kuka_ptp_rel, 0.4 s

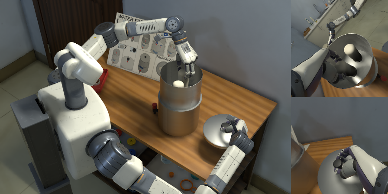R joints 39 38 -28 87 81 -58 26, 637 -164 134, -9 76 -64, 99 12 0, 26, tips 14 26 124, 23 68 125, 6 66 125, -10 43 56, -22 41 51. L joints 94 33 -77 77 116 -79 -45, 583 92 283, 0 0 -100, 0 100 0, 41, tips 16 -18 124, 23 -74 125, 6 -74 125, -10 -43 56, -22 -42 51. Torso joints 624. Camera -209 -939 1370, 36 63 -69, 86 -51 -2

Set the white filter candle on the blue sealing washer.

R: PTP_REL {A1 -0.04, A2 0.06, A3 0.02, A4 0.14, A5 -0.02, A6 0.01, A7 0.08}
R: GRIP(11.8)
L: PTP_REL {A1 -0.25, A2 -2.74, A3 1.59, A4 -4.79, A5 2.00, A6 -5.89, A7 -8.76}
L: GRIP(26.8)
